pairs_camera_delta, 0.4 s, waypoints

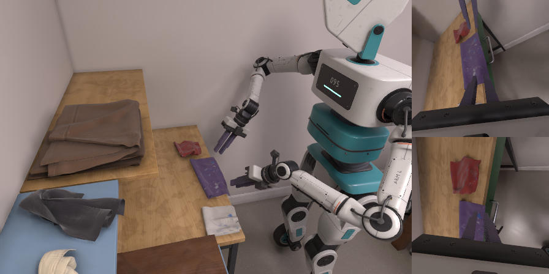R 63 64 1280, -54 78 32, 80 36 48, 20. L 124 193 1093, -59 31 74, 80 36 49, 20. Base. Camera 1575, 3 -83 -55

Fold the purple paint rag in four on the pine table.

R: position x=-26 y=-41 z=-35 rotation rx=+2.0 ry=+3.9 rz=-5.8 grip=+3 | L: position x=+11 y=+0 z=-14 rotation rx=+15.5 ry=-4.9 rz=-21.3 grip=+3
